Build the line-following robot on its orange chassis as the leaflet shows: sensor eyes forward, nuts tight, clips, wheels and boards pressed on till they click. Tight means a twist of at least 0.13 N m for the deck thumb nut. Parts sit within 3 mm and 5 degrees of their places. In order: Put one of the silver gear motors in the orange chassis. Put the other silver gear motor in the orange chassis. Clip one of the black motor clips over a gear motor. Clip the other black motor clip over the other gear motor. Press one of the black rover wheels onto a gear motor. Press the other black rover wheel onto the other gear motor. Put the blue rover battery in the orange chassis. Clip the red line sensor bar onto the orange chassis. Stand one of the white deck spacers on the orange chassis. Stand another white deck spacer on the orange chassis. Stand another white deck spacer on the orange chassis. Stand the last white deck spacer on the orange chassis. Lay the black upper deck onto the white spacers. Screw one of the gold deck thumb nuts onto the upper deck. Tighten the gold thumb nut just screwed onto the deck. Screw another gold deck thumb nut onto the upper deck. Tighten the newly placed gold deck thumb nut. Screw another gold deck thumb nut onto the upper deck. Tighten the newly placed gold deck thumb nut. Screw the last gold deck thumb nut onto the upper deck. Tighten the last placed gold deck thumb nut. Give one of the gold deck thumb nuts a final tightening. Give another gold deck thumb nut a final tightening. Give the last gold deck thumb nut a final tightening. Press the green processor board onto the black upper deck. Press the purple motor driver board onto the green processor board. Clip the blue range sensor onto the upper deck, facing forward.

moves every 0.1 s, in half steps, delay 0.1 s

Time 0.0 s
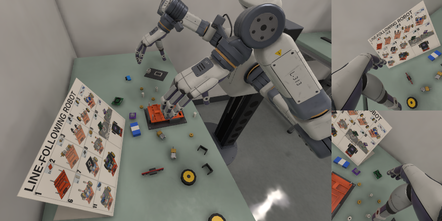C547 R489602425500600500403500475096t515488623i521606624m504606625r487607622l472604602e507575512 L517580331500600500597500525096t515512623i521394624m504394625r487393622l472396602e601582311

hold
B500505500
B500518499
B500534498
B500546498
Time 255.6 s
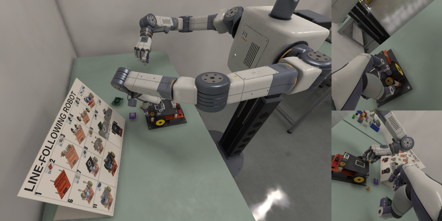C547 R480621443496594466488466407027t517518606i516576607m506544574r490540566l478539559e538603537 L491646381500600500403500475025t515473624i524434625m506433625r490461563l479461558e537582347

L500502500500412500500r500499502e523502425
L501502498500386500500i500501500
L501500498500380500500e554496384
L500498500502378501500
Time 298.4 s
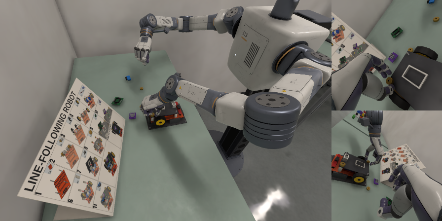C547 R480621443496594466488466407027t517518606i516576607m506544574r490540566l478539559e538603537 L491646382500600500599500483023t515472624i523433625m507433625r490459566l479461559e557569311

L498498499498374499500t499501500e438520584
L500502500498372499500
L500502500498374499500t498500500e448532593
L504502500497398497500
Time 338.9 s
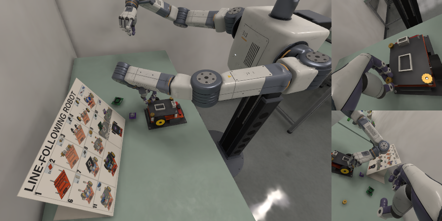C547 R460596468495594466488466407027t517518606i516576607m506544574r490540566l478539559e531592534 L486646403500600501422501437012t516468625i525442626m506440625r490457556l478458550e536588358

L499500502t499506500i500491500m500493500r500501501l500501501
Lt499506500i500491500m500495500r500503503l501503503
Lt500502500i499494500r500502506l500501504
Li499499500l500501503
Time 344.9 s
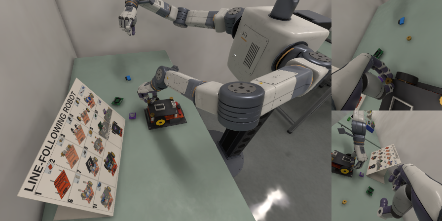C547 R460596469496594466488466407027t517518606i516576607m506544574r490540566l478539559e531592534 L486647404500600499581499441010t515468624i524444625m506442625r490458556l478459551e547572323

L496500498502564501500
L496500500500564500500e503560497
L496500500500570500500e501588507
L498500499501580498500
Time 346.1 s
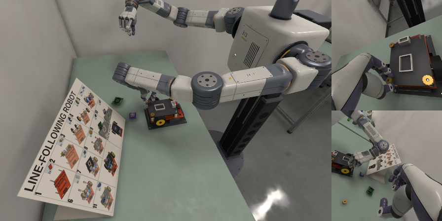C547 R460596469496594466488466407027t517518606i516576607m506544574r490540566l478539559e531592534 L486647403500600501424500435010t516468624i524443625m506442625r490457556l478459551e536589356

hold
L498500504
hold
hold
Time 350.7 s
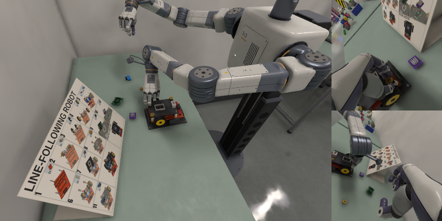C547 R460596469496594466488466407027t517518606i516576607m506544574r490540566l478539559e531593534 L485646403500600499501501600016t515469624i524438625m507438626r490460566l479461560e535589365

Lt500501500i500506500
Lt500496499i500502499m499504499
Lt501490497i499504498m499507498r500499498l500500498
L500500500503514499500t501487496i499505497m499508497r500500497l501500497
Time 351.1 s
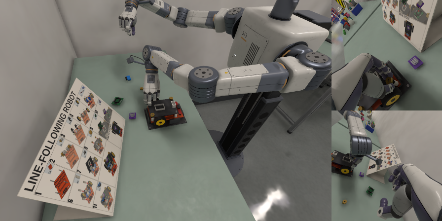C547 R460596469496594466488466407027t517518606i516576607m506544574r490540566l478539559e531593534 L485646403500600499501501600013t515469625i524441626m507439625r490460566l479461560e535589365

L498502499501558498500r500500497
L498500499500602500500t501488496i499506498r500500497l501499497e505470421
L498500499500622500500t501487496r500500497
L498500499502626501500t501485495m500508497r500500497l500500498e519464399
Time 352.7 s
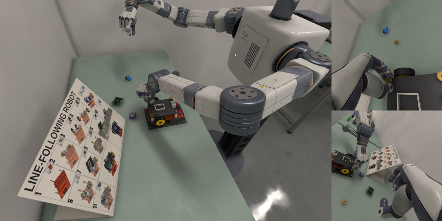C547 R460596468495594466488466407027t517518606i516576607m506544574r490540566l478539559e531592534 L486647403500600500558500418010t515467624i523443625m505442625r490458556l478458551e548575322

L497502501500578500500
L497502503500586500500
L497502503501600498500
L499502502499614497500t498483494r500499500
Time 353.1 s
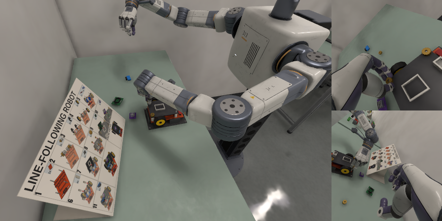C547 R460596468495594466488466407027t517518606i516576607m506544574r490540566l478539559e531592534 L485647403499600500507500400010t516467625i524442625m505442625r490458556l478458551e546588327

L498502504498622499500e452500636
L498502504498616499500
L500500504499574497500
L500500504499530497500
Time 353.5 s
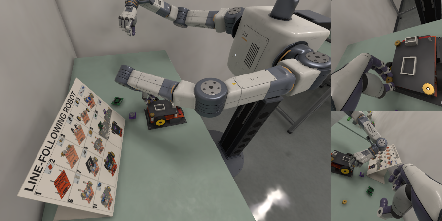C547 R460596468496594466488466407027t517518606i516576607m506544574r490540566l478539559e531592534 L485647403499600501432500427010t516466624i524441625m505442625r490457556l478458551e537589352

L501500503
hold
hold
Lt499492498i499504499m500504499
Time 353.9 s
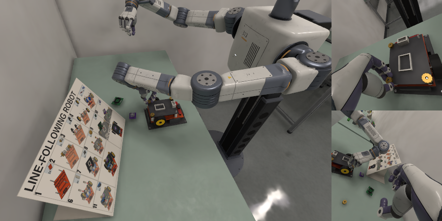C547 R460596468495594466488466407027t517518606i516576607m506544574r490540566l478539559e531592534 L485647403500600501423500436010t516466624i524441625m505441625r490457556l478458551e536589357

Lt501500500i500501500m500501500
Lt500502500i500498500m500498500
Lt500504500i500496500m500496500
Lt499506500i500492500m500492500r500501502l500501501
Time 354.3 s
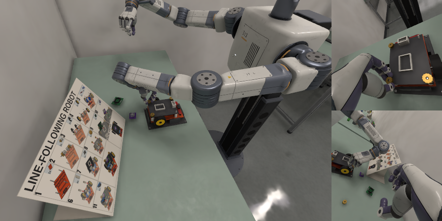C547 R460596468495594466488466407027t517518606i516576607m506544574r490540566l478539559e531592534 L485646403500600501423500436013t517469625i524440626m505441626r490457556l478458551e536589358

L500500500t498506500i500492500r500500504l501502505
Lt499502500i500496500m501496500r500501505l501501504
Lm501498500r500503505l501502504
Lr500503504l500501504
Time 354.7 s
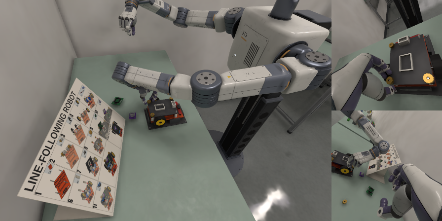C547 R460596469496594466488466407027t517518606i516576607m506544574r490540566l478539559e531592534 L485646404500600500423500436026t515474625i524432626m506434625r490457560l478460554e536589358

Lr500502503
L500502500500476500500m500499500r500500502l500499503e505498465
L498502499500432500500r500500502l501500502
L499500497500396500500m500498500
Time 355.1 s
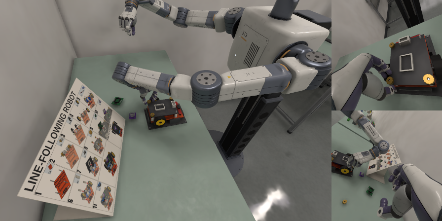C547 R460596469496594466488466407027t517518606i516576607m506544574r490540566l478539559e531592534 L485647404500600500427500432025t516473625i524433626m506434625r490460564l478461558e536589356

L500500496502380501500m500499500r500500501e547502361
L500498500502388501500m500501500
L501500503502400501500m500501500e535470417
L499500506502410501500e526454442
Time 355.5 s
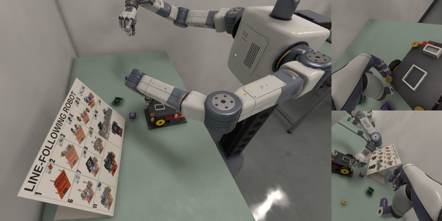C547 R460596468495594466488466407027t517518606i516576607m506544574r490540566l478539559e531592534 L485647403500600499494499400025t516473625i524435625m506432625r490460566l479461560e544588331

L501500503502420501500i500497500
L500498500502430501500i500499500
L501500498502436501500e502442495
L500500500500438500500i500501500e501456498
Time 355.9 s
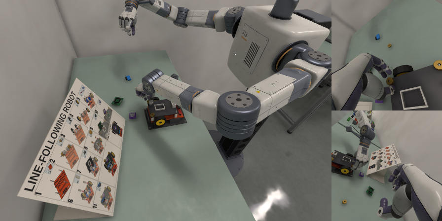C547 R460596469496594466488466407027t517518606i516576607m506544574r490540566l478539559e531592534 L485647403500600500550500413025t516473625i524432625m506433625r490460566l479461560e548578322

Re498500499 L502500501500434500500e499488502
L499502502500430500500
L498500499500428500500
L498500499500416500500
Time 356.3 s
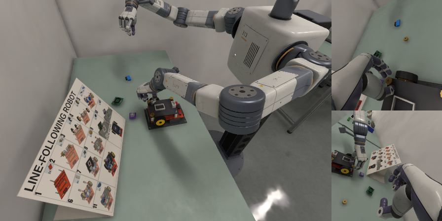C547 R460596469496594466488466407027t517518606i516576607m506544574r490540566l478539559e531592534 L485647403500600500584500445025t516473625i524433625m506433625r490460566l479461560e548574322

L498500499500400500500e473514547
L497500501500388500500
L497498501500384500500
L497498501498380499500e463524597
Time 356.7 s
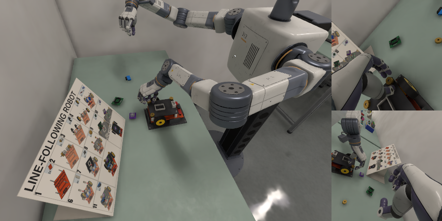C547 R460596468495594466488466407027t517518606i516576607m506544574r490540566l478539559e530593534 L485647403500600500600500509025t516473625i524433625m506433625r490460566l479461560e543577331

L500500500498380499500
L503502499498382499500e474524602
L504504500498382499500
L502502501497410497500
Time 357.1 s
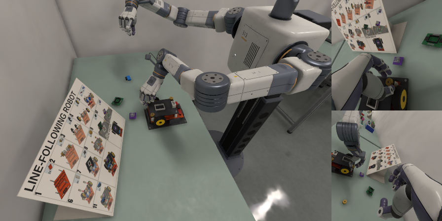C547 R460596469496594466488466407027t517518606i516576607m506544574r490540566l478539559e531593534 L485646403499600501559500580024t515473624i524433625m506433625r490460566l479461560e537583350

L502502501499454497500
hold
L503500499
hold
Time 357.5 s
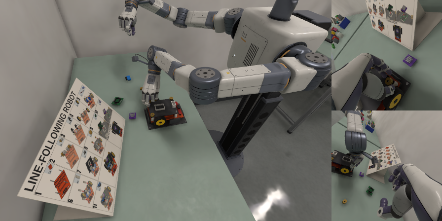C547 R460596469496594466488466407027t517518606i516576607m506544574r490540566l478539559e531593534 L485646403500600500523500597025t515473625i524433625m506433625r490460566l479461560e535586359

Lt500495500i500505500m500505500
hold
Lt500495500i500505500m500505500
Li500505500m500505500
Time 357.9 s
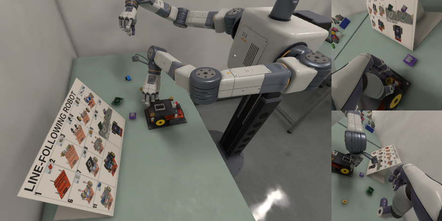C547 R460596469496594466488466407027t517518606i516576607m506544574r490540566l478539559e531593534 L485647403500600500523500597018t515470625i524437625m506437625r490460566l479461560e535586359

Lt500500499i500505500m500505500
Li500505500m500501500
Li500506500
Lt500497499i500501499m500502499
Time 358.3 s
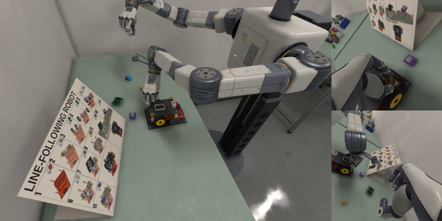C547 R460596469496594466488466407027t517518606i516576607m506544574r490540566l478539559e531593534 L485646403500600500523500597014t515470624i524442626m506440626r490460566l479461560e535586359

Lt501488498i499504498m500506498r500499499l500499499
Lt501482495i498507497m499509496r500500497l501500497
L500500500500510500500l501500497
L500500500500548500500i498508497m499509496r500500497l501500497
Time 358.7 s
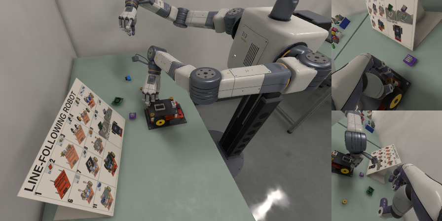C547 R460596469496594466488466407027t517518606i516576607m506544574r490540566l478539559e531593534 L485647403500600500523500597011t516468624i524443625m506440625r490460564l479461559e535586359

L500500500500588500500r500500497l500500497e509472432
L501500498500606500500i498508497r500500497
L501500498500610500500t500482494i498509497m500510496r500500497l500500498e521466409
L500500500500612500500t500480493i498510496m500510496r500499497l500499498
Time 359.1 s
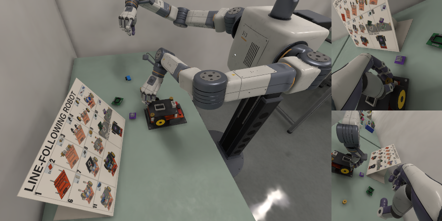C547 R460596469496594466488466407027t517518606i516576607m506544574r490540566l478539559e531592534 L485647403500600500568500574010t516468624i524444625m506441625r490460561l479461555e537582348

L500500500500612500500t500478492i498511496m500511496l500499498e534476410
L500500500500612500500m500511495l500499498
L501500498502608501500r499499499
Re498500499 L501500498503598499500i498509496l500499499e527476449
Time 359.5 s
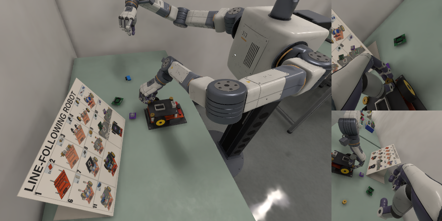C547 R460596469495594466488466407027t517518606i516576607m506544574r490540566l478539559e531592534 L485647404500600499600500503009t517467624i524445625m506442625r491459558l479460552e543577330

Re500500500 L498502499501586498500e517464472
L498502499500576500500t499479492i497509496r500499499l500499499
L498500499502568501500
L496500498503566499500
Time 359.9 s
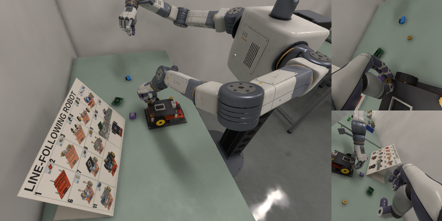C547 R460596469496594466488466407027t517518606i516576607m506544574r490540566l478539559e531592534 L486647404500600499582499443008t517467624i524446625m507442625r490459557l478459551e547572323

L495500498502564501500i498508497r500499499
L496500500502568501500e502576501
L496500500502574501500e501602512
L496500500501580498500e493600536
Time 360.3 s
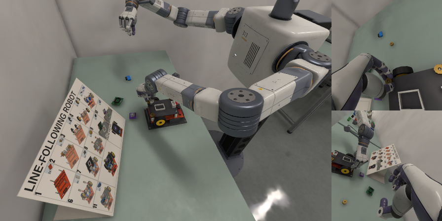C547 R461596469495594466488466407027t517518606i516576607m506544574r490540566l478539559e531592534 L486647403499600499546499411009t517467624i524445625m507442625r490458556l478458551e548579322

L496500500501592498500
L496500500501598498500t496479492
L497500503503572499500
L497500503
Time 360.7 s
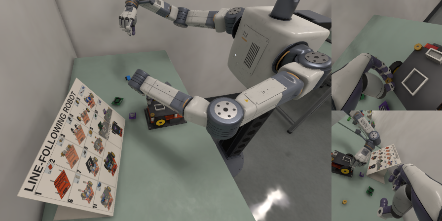C547 R460596468495594466488466407027t517518606i516576607m506544574r490540566l478539559e531592534 L486647403500600500485500401009t519467624i524444625m507442625r490457556l478458551e544593333

L497500503500506500500
Lt494479492i498510496
L497500503
Rt500500501i500501502
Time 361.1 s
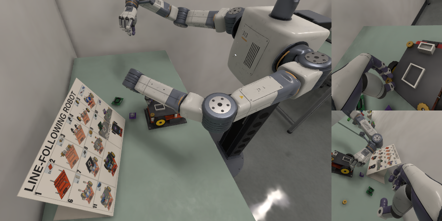C547 R460596468495594466488466407027t517518606i516576607m506544574r490540566l478539559e531592534 L486647403499600501472500404009t519467624i524444625m506442625r490457556l478458551e543594336

Rt501496508i500506510m499500510 Lt493479492m499510496
Rt501488515i502517516m499508530
Rt499477516i504524514m499536547
Rt500475509i505522506m501559539 Lt492479492i498509497m500510495
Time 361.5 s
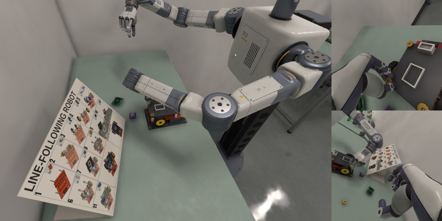C547 R460596468495594466488466407036t517513615i516584618m505544587r490540566l478539559e531592534 L486647403500600500472500404008t519467624i524445625m506442625r490457556l478458551e543594336

Rt499484501i504508501m501553519
Rt499492498i504503499m501529502
Ri503501500m500510499
Rt500498500
